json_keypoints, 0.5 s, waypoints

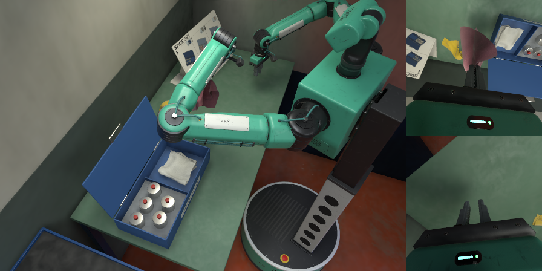R 529 -236 997, -1 0 -100, 1 100 0, 20. L 513 195 1250, 29 11 -95, -34 94 0, 2. Base. Camera -140 946 2135, 42 -46 -78, -75 -66 -1
{"right": {"points": [529.3, -236.5, 1117.4, 528.5, -256.3, 997.3, 528.7, -216.2, 997.4]}, "left": {"points": [478.2, 181.6, 1364.5, 508.9, 204.9, 1250.3, 516.5, 184.1, 1250.3]}, "base": [0.0, 0.0, 0.000]}

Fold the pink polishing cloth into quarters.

{"right": {"points": [529.4, -236.9, 1117.2, 528.6, -256.6, 997.1, 528.8, -216.5, 997.3]}, "left": {"points": [485.6, 129.4, 1359.7, 516.8, 151.2, 1245.4, 523.6, 132.5, 1245.5]}}
